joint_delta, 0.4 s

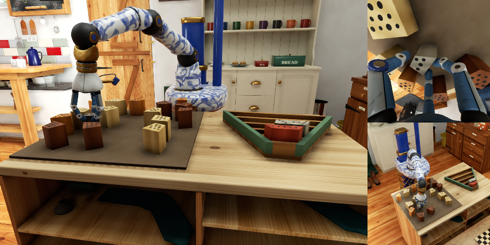R joints 21 59 2 48 -9 73 -32, 636 -243 73, -5 -12 -99, 97 25 -8, 41, tips 0 -50 147, 15 8 147, -16 9 147. Torso joints 480. Base. Camera 1318 192 285, -94 -16 -30, -17 99 -2

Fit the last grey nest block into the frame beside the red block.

R500498500504500498500494t500515500i501500500m500500500 B500500500
